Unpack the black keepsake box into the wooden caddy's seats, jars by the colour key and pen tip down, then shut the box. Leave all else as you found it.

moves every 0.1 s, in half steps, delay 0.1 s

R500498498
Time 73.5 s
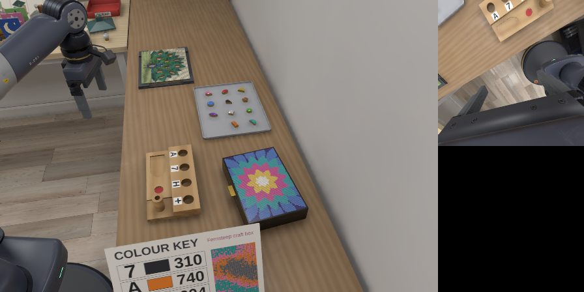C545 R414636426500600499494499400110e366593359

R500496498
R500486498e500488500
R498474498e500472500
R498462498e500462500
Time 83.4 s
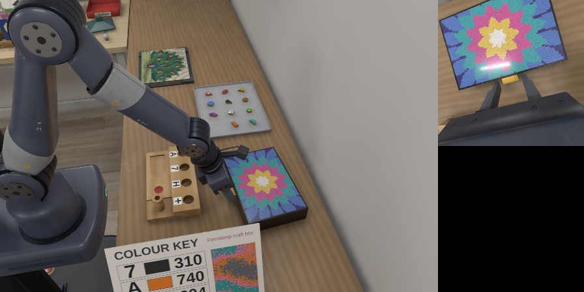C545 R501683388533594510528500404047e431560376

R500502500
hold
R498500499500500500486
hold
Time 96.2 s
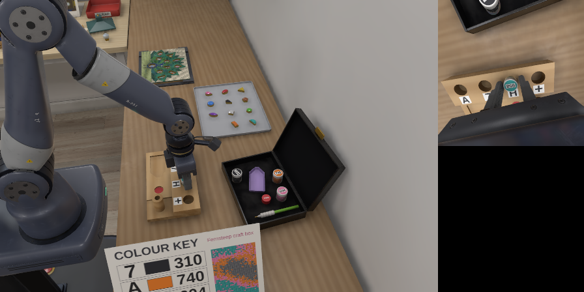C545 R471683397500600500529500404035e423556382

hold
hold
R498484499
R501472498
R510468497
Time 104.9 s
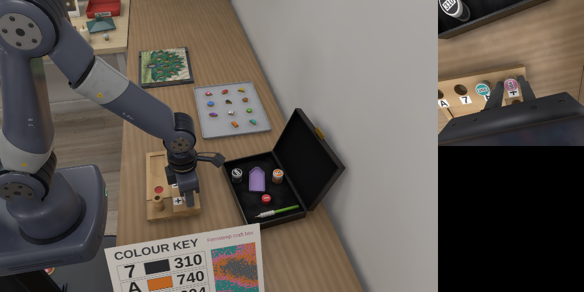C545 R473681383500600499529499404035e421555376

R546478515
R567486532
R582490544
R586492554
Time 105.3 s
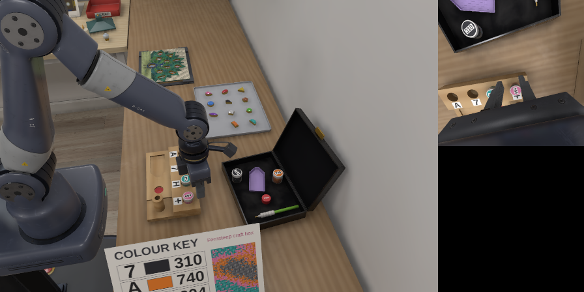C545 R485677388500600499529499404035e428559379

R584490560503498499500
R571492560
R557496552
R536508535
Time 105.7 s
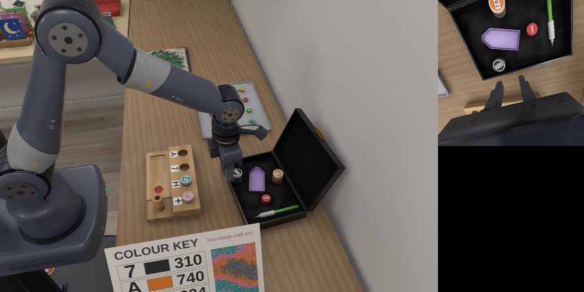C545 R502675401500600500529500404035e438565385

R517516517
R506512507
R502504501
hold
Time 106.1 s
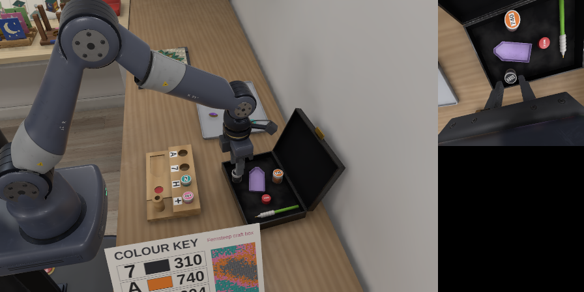C545 R506678404500600500529500404035e441568386

R496500499
hold
hold
R499508497
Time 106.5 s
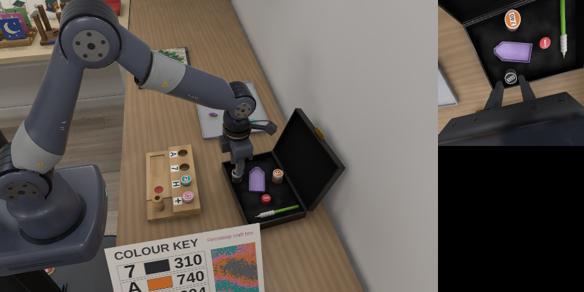C545 R506678404500600500529500404035e441568386

R498520499
R498526499
R500526500
R500522500
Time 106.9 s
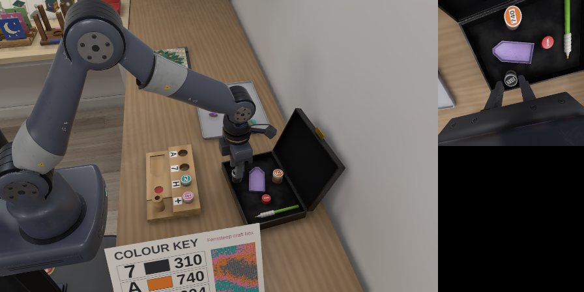C545 R506682405500600500529500404035e444570387

R498516499
R499508497
hold
hold
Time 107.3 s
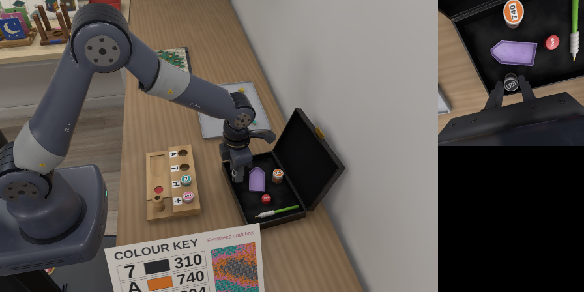C545 R506686404500600500529500404035e445571387

R498498499500500500489
hold
hold
hold
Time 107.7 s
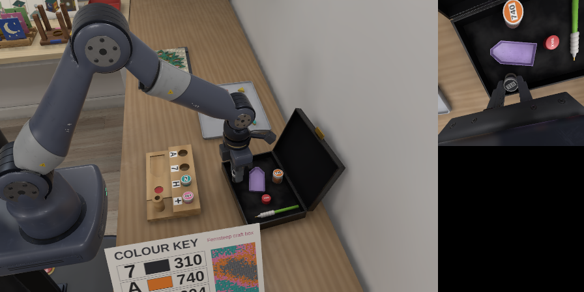C545 R506686404500600500529500404027e445571387

hold
R498498499500500500496
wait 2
R498482499
R496464499
R485452501
R464450503500502500500
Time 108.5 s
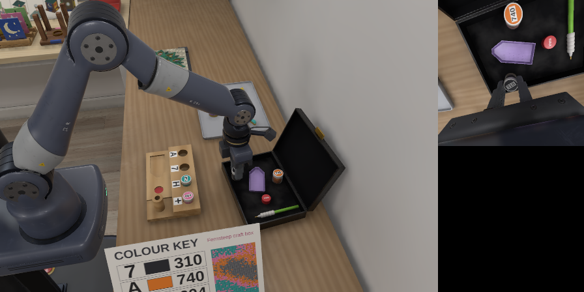C545 R505681405500600500529500404027e441568387

R434460511500504500500
R407476514500506500500
R393490517500506500500
R393496517499506502500
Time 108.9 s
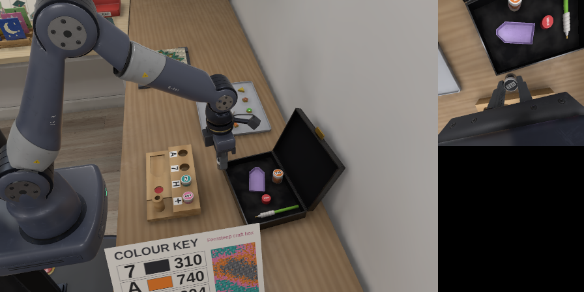C545 R490674407501600500526499403027e427559386

R402502516501506503500
R415506515502506501500
R443514508
R471520504
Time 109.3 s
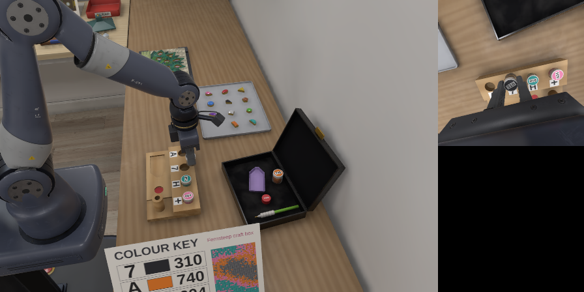C545 R470675411501600500522500402027e417555386

R491516501
hold
R498502499
hold
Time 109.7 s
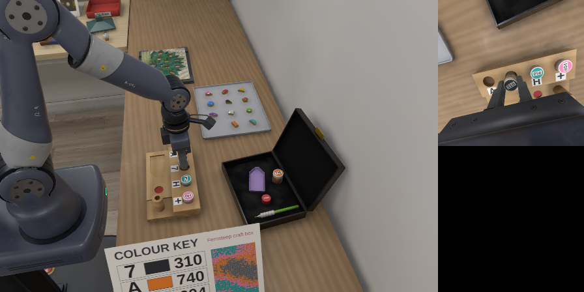C545 R468677411500600500522500402027e418555386

hold
R501498498
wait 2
R501500498
R503502497
R503504497
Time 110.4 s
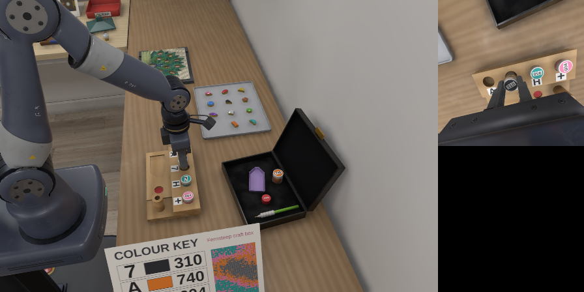C545 R468678411500600500522500402027e418555386

R501508498
R499516497
R499522497
R499518497
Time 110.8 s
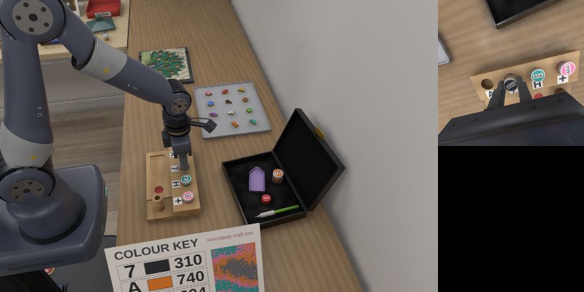C545 R468681411500600500522500402027e421556387

R500512500
hold
hold
hold
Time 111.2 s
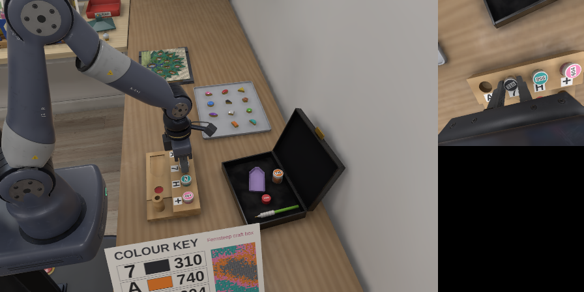C545 R468683411500600500522500402027e422557388

R499500497500500500515
R499500497500500500508
hold
hold
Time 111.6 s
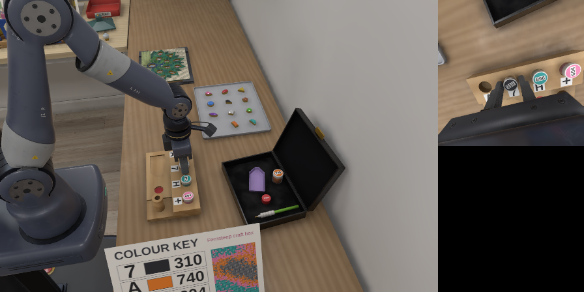C545 R468683411500600500522500402035e422557388

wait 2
R500484500
R504470500
R526470499
R552478499
R579488496500498500500
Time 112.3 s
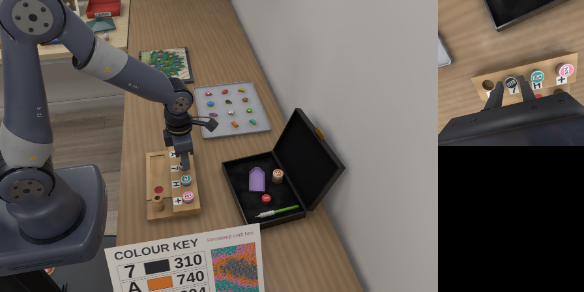C545 R472678411501600500522500402035e422557387

R599492493500494500500
R609494490500492500500
R608494488500492500500
R608494486500492500500
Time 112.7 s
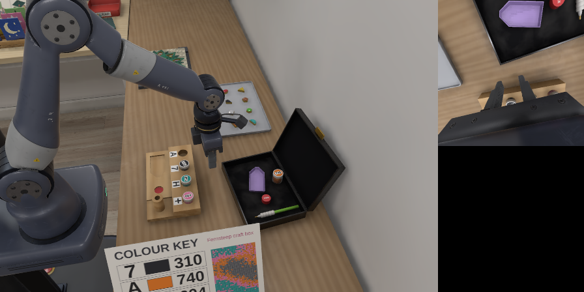C545 R494676410500600500526500403035e435564388

R607494483
R607494483501498498500
R605496482
R599498482
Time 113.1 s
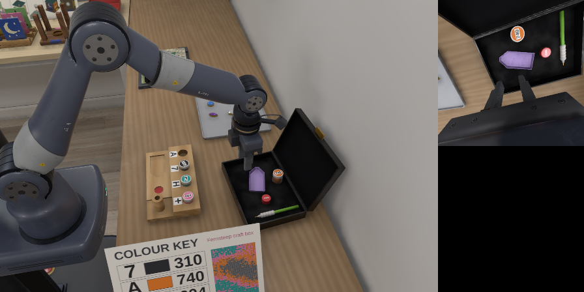C545 R517675406499600500529501404035e449575387

R586500484
R557508490
R528514494
R510512495
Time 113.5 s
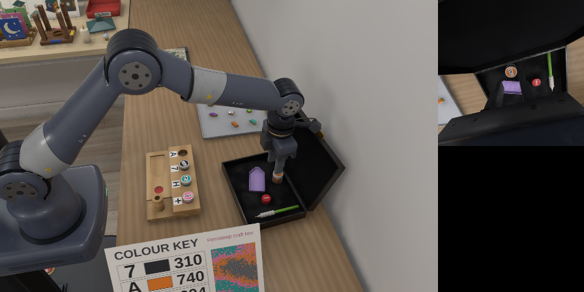C545 R533677403499600500529501404035e458584387

hold
hold
hold
hold
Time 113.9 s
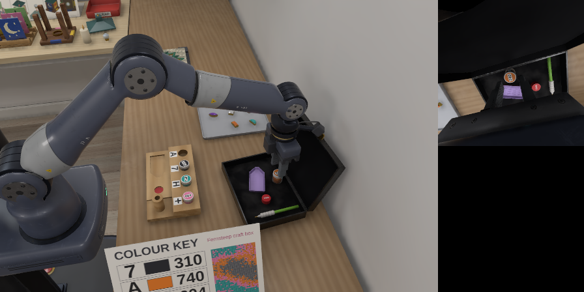C545 R534678403500600500529500404035e459585386

R497510501
R497520501
R498526499
R498524499498500499500
R498522499
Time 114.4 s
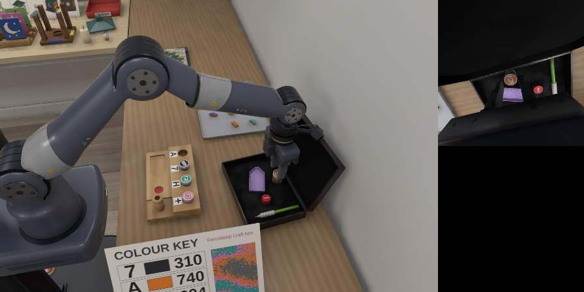C545 R534682403500600500529500404035e460587387

R498516499
R499508497
hold
hold
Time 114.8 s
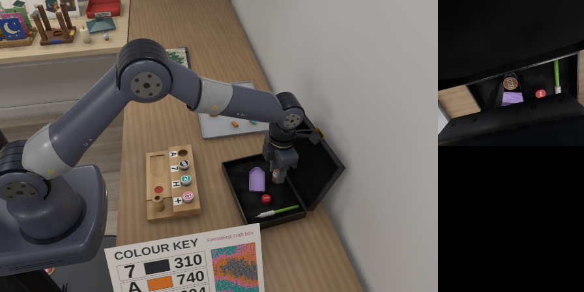C545 R534685403500600499529499404035e461588387

R498498499500500500489
hold
hold
hold
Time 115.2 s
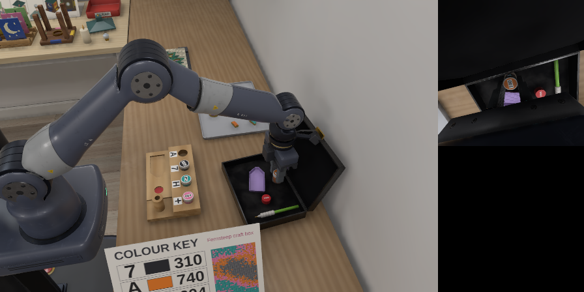C545 R534685403500600499529499404027e461588387

hold
R498498499500500500496
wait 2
R496484499
R492470499501498498500
R477462504501486498500
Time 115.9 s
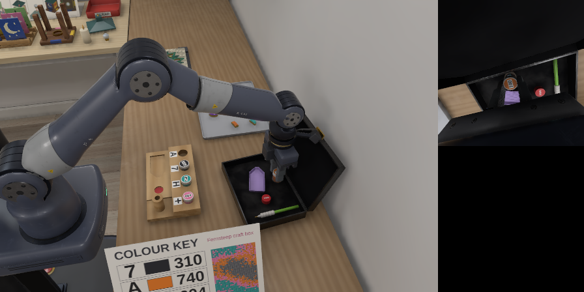C545 R533682403500600499530499405027e459586387

R457462511500472500500
R432468521499460502500
R412476528499452502500
R403482529500450500500
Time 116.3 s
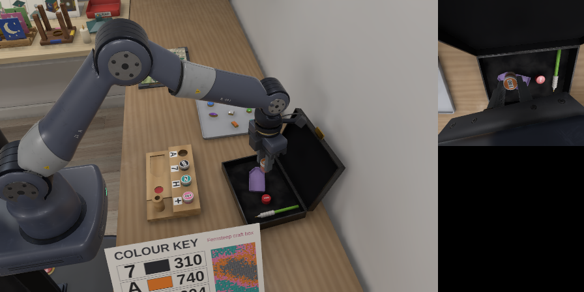C545 R520676408500600499555499417027e449575388

R401486530500448500500
R401490530499448502500
R403492529499448502500
R401494529499450502500
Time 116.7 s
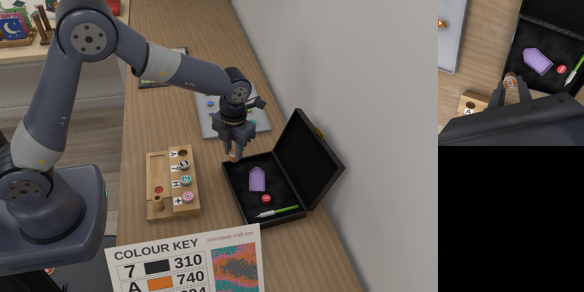C545 R499674415500600499583499444027e435565390

R399496528499448502500
R402496527499448502500
R402498527502452501500
R410502523502462501500
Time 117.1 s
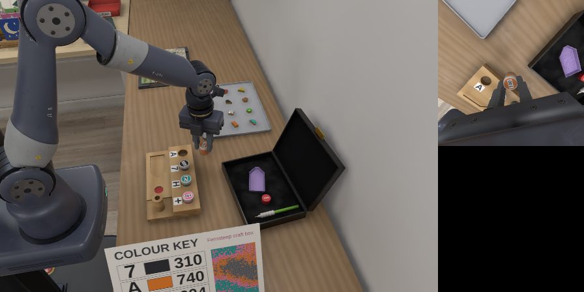C545 R477673421500600499598499480027e422558391

R424506518499474502500
R453514512499486502500
R476518506
R491514501
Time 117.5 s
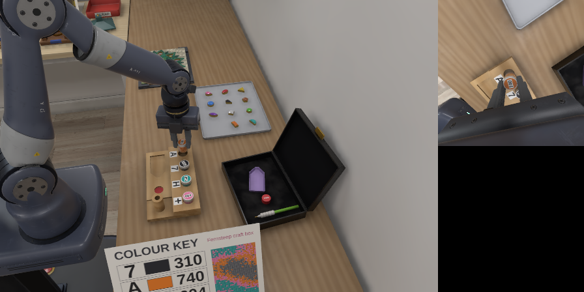C545 R466676424500600499600500492027e418556392

R498506499
hold
hold
hold
R501502498
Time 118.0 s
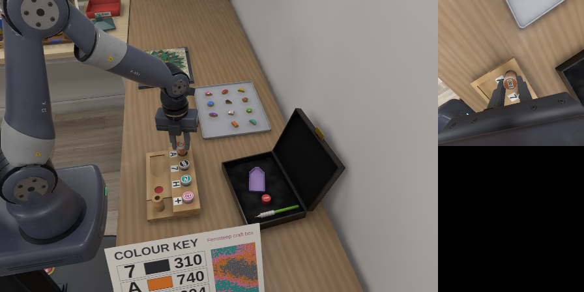C545 R466677424500600499600500492027e418557392

R503506499
R501508498
R500510500
R498516499
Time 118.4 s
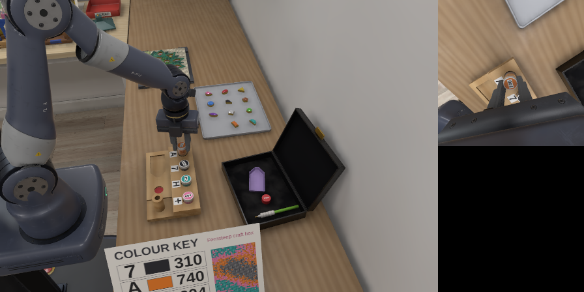C545 R466679424500600499600500492027e420557393

R499522497
R499518497
R501512498
hold
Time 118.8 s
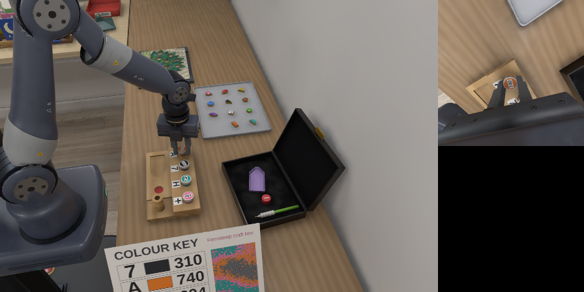C545 R466683424500600499600500492027e422559395

hold
R501502498500500500514
R500502500500500500508
hold
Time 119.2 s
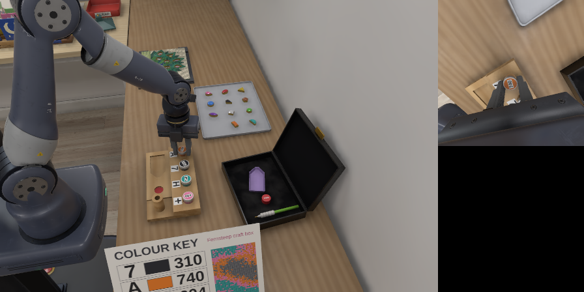C545 R466683424499600499600500492035e422559395

R499498497
hold
hold
hold
R500484500
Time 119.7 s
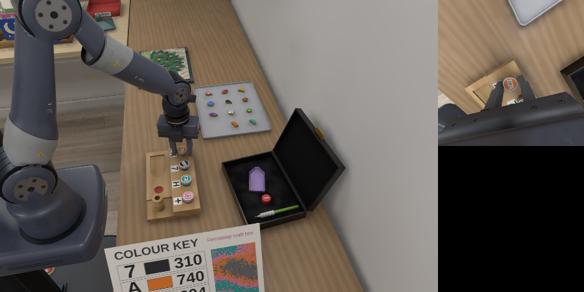C545 R466683424500600499600500492035e422559395

R501468498
R511466494
R528472487
R557480475
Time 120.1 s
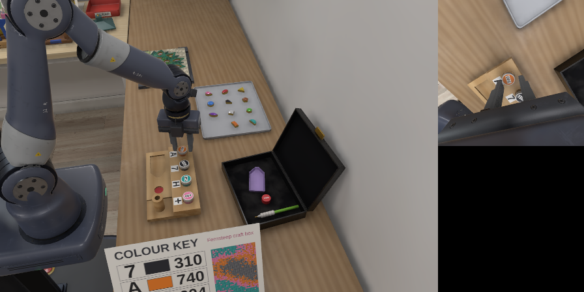C545 R469677423500600499600500492035e420557392

R580486460501502498496
R590492449
R594496446
R590498444500500500500
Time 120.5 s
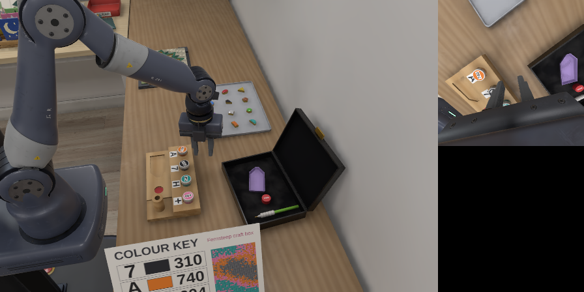C545 R488675413500600500600500491031e429561389

R586500443
R588500439
R586502439
R585504434
